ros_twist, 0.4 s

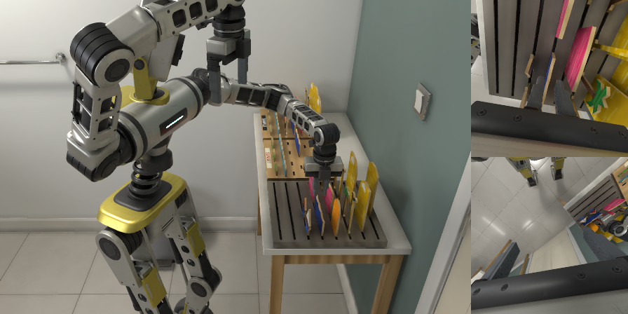R 279 1 558, 0 0 -100, 0 100 0, 110. L 435 293 123, 0 0 -100, 88 48 0, 19. Base. Camera 711 -758 927, -41 74 -54, 88 48 -1

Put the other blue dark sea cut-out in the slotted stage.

right_twist: {linear: {x: 0.000, y: 0.000, z: 0.000}, angular: {x: 0.00, y: 0.00, z: 0.00}}
right_gripper: {position: 0.110}
left_twist: {linear: {x: 0.035, y: -0.057, z: -0.043}, angular: {x: 0.00, y: 0.00, z: 0.00}}
left_gripper: {position: 0.019}
cmd_vel: {linear: {x: 0.000, y: 0.000}, angular: {z: 0.000}}
